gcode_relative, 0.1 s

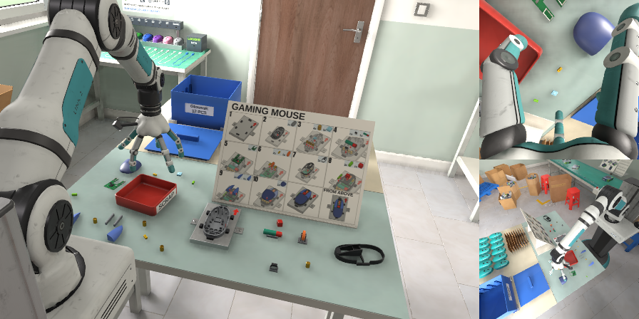R 691 102 70, 0 -1 -100, 93 -38 0, 153, tips 0 -84 147, 110 -36 132, 50 68 147, -50 69 147, -113 -37 129. Base. Camera -242 -345 659, 85 16 -50, 22 -97 7

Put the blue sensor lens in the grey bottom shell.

G91 G1 X0.2 Y-1.1 Z1.1 A0.0 B0.0 C0.0 S135.1
M100 (thumb) 0.0 2.7 0.1
M100 (middle) -2.1 -2.5 0.1
M100 (ring) 2.1 -3.2 0.2
